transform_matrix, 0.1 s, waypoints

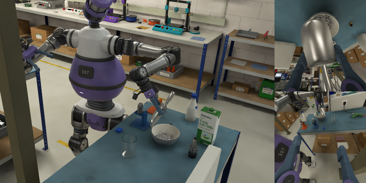R 449 -89 1217, -4 91 -41, 90 -15 -42, 100. L 458 606 1100, -6 58 -81, -94 -31 -15, 72. Camera 1609 899 1762, -85 -31 -44, -37 93 5
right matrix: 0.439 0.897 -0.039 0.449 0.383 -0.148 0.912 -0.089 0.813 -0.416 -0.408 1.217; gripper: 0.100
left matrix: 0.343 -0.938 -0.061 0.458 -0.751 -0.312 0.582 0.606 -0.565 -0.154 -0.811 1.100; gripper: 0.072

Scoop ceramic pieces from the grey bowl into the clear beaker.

right matrix: 0.439 0.898 -0.039 0.449 0.383 -0.148 0.912 -0.089 0.813 -0.415 -0.408 1.216
left matrix: 0.249 -0.962 -0.110 0.453 -0.690 -0.256 0.677 0.637 -0.680 -0.093 -0.727 1.102; gripper: 0.062
